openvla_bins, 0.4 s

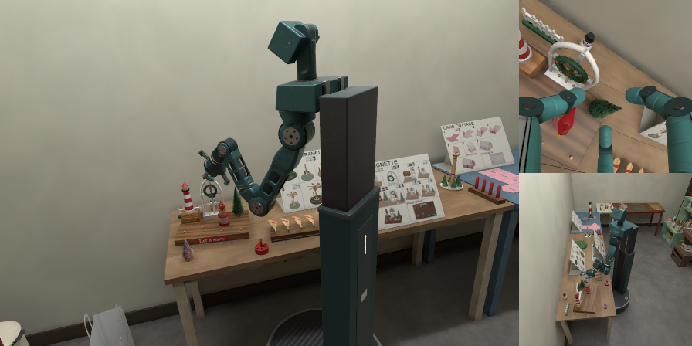R -183 20 1440, 5 44 89, 96 -27 8, 56, tips 0 -36 152, 31 18 152, -31 18 152. Base. Camera 783, -10 -93 -36

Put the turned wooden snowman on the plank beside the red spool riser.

87 82 178 114 107 108 96 128 128 128 128 128 128 128 128 128 128 128 128
